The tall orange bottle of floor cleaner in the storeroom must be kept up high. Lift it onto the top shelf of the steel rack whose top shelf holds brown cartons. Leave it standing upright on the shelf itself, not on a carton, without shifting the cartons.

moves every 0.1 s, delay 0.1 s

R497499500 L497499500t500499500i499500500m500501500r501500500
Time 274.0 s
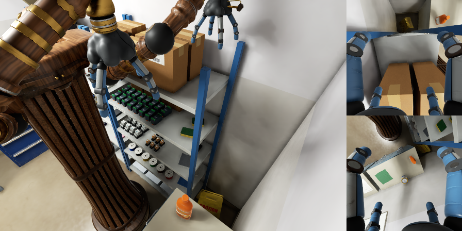C543 R458582370505600502595496468195t500390679i609500679m500609679r391500679e392564305 L551583485505600495505495400195t500610679i610500679m500390679r390500679e483560421

R495501493500501499500 L505497499502501498500t500494500i494500500m500506500r506500500
R492503484500504498500 L516493497506502496500t500488500i488500500m500512500r512500500
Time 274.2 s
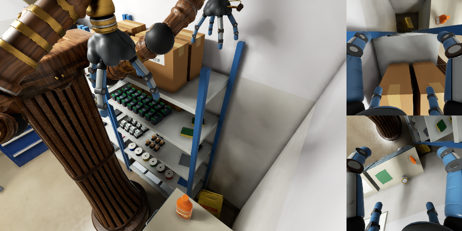C543 R458582370505600502595496468195t500390679i609500679m500609679r391500679e392564305 L551583485505600496505495400195t500609679i609500679m500391679r391500679e483560422

R488505473499506498500 L526490493509503494500t500489500i488500500m500512500r512500500
R486507465499508498500 L534487489512505492500t500491500i489500500m500511500r511500500e505509497
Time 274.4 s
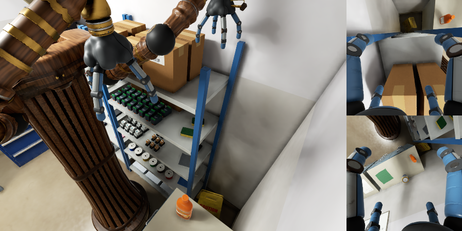C543 R457583366506600502593495464195t500390679i609500679m500609679r391500679e389565302 L557581485509600501503501400182t500601679i601500679m500399679r399500679e484561421

R485508460499509497500 L540484486513506490500t500494500i489500500m500511500r511500500e505508497
R483508457499510497500 L544482483513507489500t500495500i489500500m500511500r511500500e506508498
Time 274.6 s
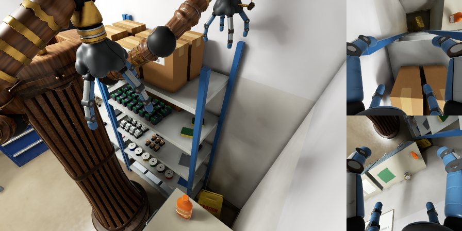C543 R454585358508600500590493458195t500390679i609500679m500609679r391500679e384567298 L566579483515598510499510401170t500595679i594500679m500406679r406500679e485563421

R482509457499510497500 L546481480512507488500t500495500i489500500m500511500r511500500e506508499
R483509457498510497500 L546480477511508487500t500493500i496500500m500504500r504500500e505508500
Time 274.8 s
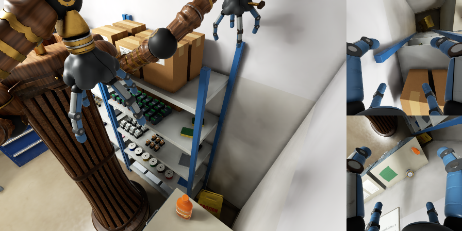C543 R451587348511599499587490451195t500390679i609500679m500609679r391500679e377569292 L577575479523596518495520402160t500592679i587500679m500413679r413500679e486564421

R484508458498511497500 L544479474511509487500t500492500i496500500m500504500r504500500e504507499
R483508458498511497500 L542479471509509487500t500499500i499500500m500501500r501500500e507509501
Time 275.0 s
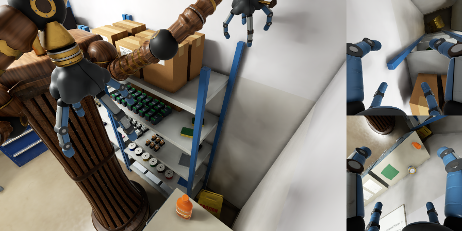C543 R448589338514599497582487445195t500390679i609500679m500609679r391500679e369572287 L588570473532592524491529405152t500588679i584500679m500416679r416500679e487566421

R483509457498510497500e459502486 L540479467508510488500t500495501i485500500m500515500r515500500e510510503
R483509457498510497500e454496490 L538479463507511488500t500500499i499500500m500501500r501500500
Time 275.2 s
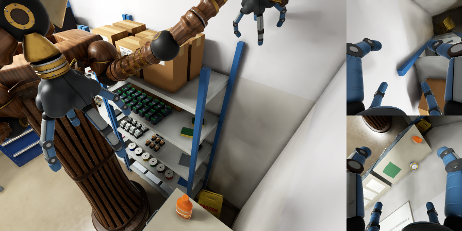C543 R445591328516599495577484438195t500390679i609500679m500609679r391500679e362574283 L598565467541587528488536407149t500586679i583500679m500417679r417500679e488567422

R483509457498511496500e461504490 L535478459506512488500t500496500i496500500m500504500r504500500
R483509456498511496500e469513489 L530478457504513489500i506500500m500494500r494500500e506502509
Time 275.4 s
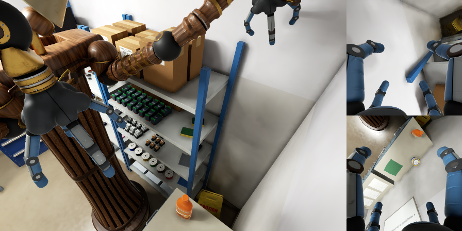C543 R442593318518598492571482432195t500390679i609500679m500609679r391500679e350573280 L607561458550582529483542411141t500584679i577500679m500423679r423500679e490568423

R483508457499510497500e473514490 L521485454505515492500t500498500
R485509458499510497500e474514491 L511497453507517496500
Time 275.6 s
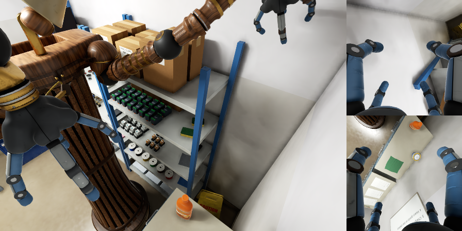C543 R438595308520597489565479427195t500390679i609500679m500609679r391500679e343575278 L613556448557577527478546414142t500582679i579500679m500421679r421500679e491567426

R486509460498510497500 L501513455510517499500
R486508464498509497500 L493530460513514499500
